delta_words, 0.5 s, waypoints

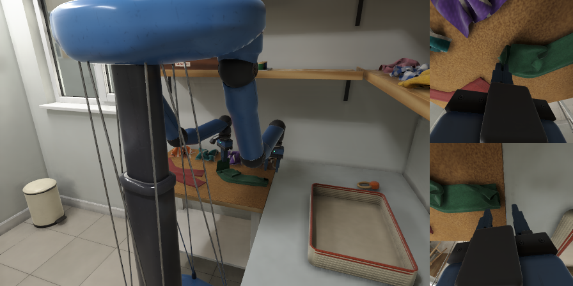R 279 588 1201, -7 100 2, 97 7 -24, 45. L 42 601 1362, -3 100 4, 49 5 -87, 4. Base. Camera 1460, -1 35 94, 100 2 0

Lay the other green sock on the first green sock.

R right 0 L right 33 down 5 near 46 tipaway 6 ccw 8 tipleft 4 close 4 B500500500
